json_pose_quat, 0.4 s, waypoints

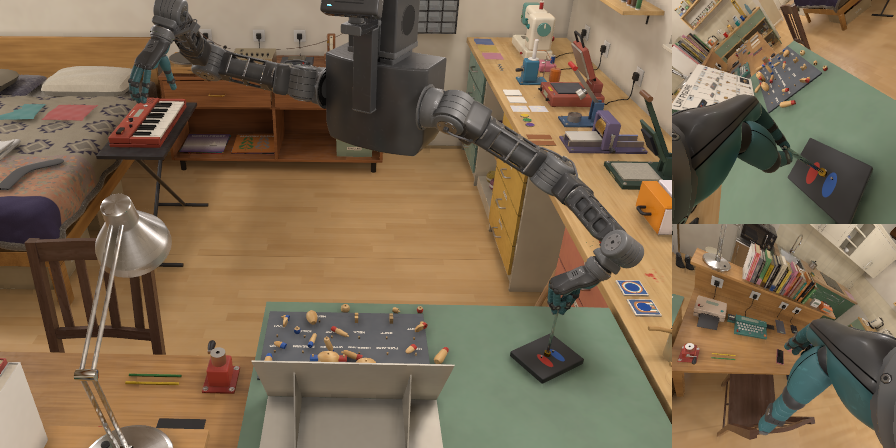R 477 -433 610, 0 0 -100, 100 0 0, 96, tips 15 -12 123, 21 106 124, 4 106 125, -13 107 122. L 274 664 176, 3 0 -100, -48 88 -2, 0, tips 14 -41 123, 16 -58 126, 7 -43 69, -10 -41 61. Base. Camera 1621 821 1186, -73 -44 -52, -52 86 0
{"right": {"position": [0.477, -0.433, 0.610], "rotation": [0.000, -0.707, -0.707, 0.000], "gripper": 0.096, "thumb": [0.015, -0.012, 0.123], "index": [0.021, 0.106, 0.124], "middle": [0.004, 0.106, 0.125], "ring": [-0.013, 0.107, 0.122]}, "left": {"position": [0.274, 0.664, 0.176], "rotation": [0.015, -0.246, 0.969, -0.004], "gripper": 0.000, "thumb": [0.014, -0.041, 0.123], "index": [0.016, -0.058, 0.126], "middle": [0.007, -0.043, 0.069], "ring": [-0.010, -0.041, 0.061]}, "base": [0.000, 0.000, 0.000]}

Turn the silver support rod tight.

{"right": {"position": [0.477, -0.434, 0.609]}, "left": {"position": [0.270, 0.664, 0.176], "rotation": [0.009, 0.212, 0.977, 0.003], "gripper": 0.001, "thumb": [0.016, -0.045, 0.122], "index": [0.018, -0.049, 0.123], "middle": [0.006, -0.045, 0.066], "ring": [-0.010, -0.042, 0.059]}}
